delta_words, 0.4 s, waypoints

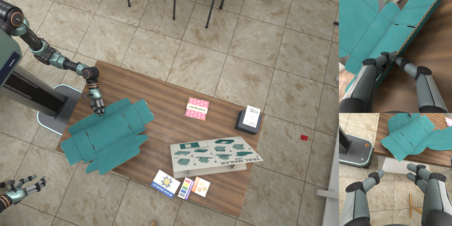R -659 1153 -47, 40 73 55, 92 -33 -23, 50, tips 0 -34 146, 12 33 146, -12 33 146. L -423 1271 318, 11 48 -87, -80 56 21, 0, tips 0 7 144, 12 -3 145, -12 -12 148. Base. Camera 1327, 0 97 24, 100 1 0

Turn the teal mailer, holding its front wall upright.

R right 0 open 1t500500500i500500500m500500500 L left 11 down 1 near 4 tipnear 6 ccw 13 tipleft 9 open 1t500473483i500517489m500537478 B500500500
